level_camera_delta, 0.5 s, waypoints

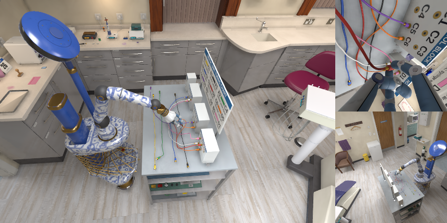R 106 936 687, 70 71 -12, 70 -71 -10, 17, tips 0 28 102, 12 1 146, -10 1 146. Base. Camera 1968, 1 75 66, 100 -2 0

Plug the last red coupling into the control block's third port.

R577490533500475499485t500500500i484498492m515498493 B500500500
